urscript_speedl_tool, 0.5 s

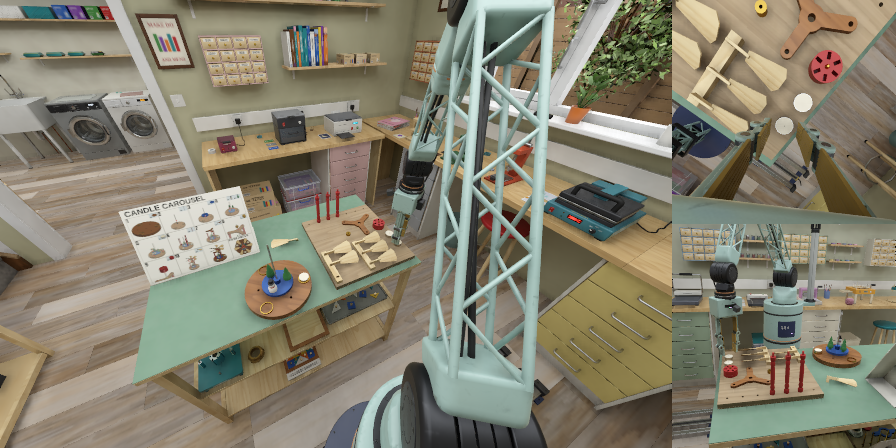R 278 681 720, 0 100 0, 57 0 82, 52. Base. Camera 758, 0 65 76, 100 0 0

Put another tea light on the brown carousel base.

speedl(in_tool([-0.001, 0.001, 0.048, 0.00, 0.00, 0.00]), a=5)
rq_move(180)
set_base([0.000, 0.000, 0.000])
